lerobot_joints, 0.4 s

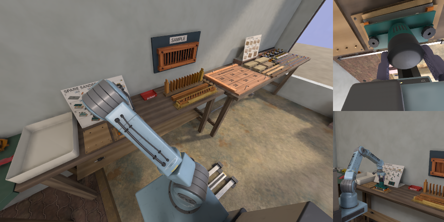R joints -34 44 -33 90 10 64 -26, 609 130 123, 0 0 -100, 2 -100 0, 56. Torso joints 523. Base. Camera 10 141 682, 61 -38 -70, -53 -85 0
{"j1.pos": -34.0, "j2.pos": 43.8, "j3.pos": -33.3, "j4.pos": 89.5, "j5.pos": 10.1, "j6.pos": 64.4, "j7.pos": -26.4, "grip.pos": 78, "t1.pos": 522.7, "forward.pos": 0.0, "left.pos": 0.0, "turn_left.pos": 0.0}

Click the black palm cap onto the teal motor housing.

{"j1.pos": -33.8, "j2.pos": 44.0, "j3.pos": -33.1, "j4.pos": 89.2, "j5.pos": 10.0, "j6.pos": 65.0, "j7.pos": -26.5, "grip.pos": 94, "t1.pos": 522.9, "forward.pos": 0.0, "left.pos": 0.0, "turn_left.pos": 0.0}
